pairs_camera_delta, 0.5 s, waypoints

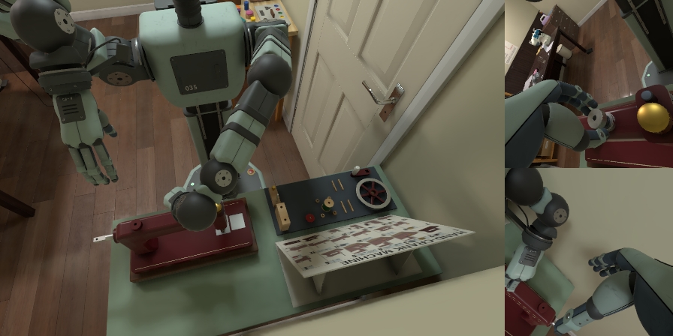R -248 -24 453, 0 53 85, 24 82 -51, 81, tips 13 -10 103, 18 89 104, 3 90 105, -11 90 102. L -160 104 642, 0 53 85, 73 59 -36, 30, tips 12 -18 104, 20 -61 105, 5 -60 105, -8 -35 49. Base. Camera 849, 0 -53 -85

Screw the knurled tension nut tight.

R: position x=+0 y=+0 z=+0 | L: position x=+2 y=-1 z=+0 rotation rx=+0.1 ry=-2.8 rz=-6.5 grip=+2 thumb thumb_x=+1 thumb_y=+0 thumb_z=+0 index index_x=+0 index_y=+0 index_z=+0 middle middle_x=+1 middle_y=-1 middle_z=+1 ring ring_x=+0 ring_y=+2 ring_z=+6 | base forward=+0 left=+0 turn_left=+0.0
